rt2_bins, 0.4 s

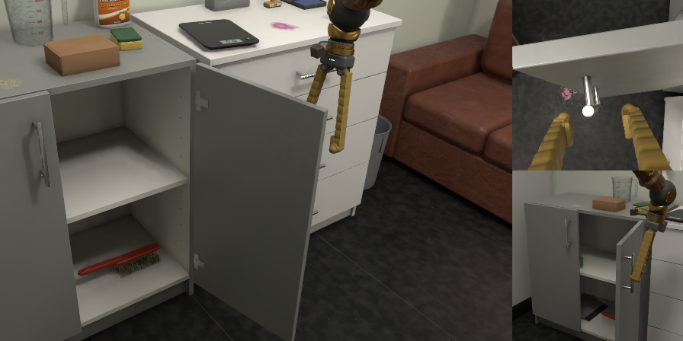R 809 475 728, -22 7 -97, 46 89 -4, 75. Camera -451 446 1392, 84 12 -52, 18 -98 7

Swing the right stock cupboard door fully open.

0 159 112 153 128 128 128 109
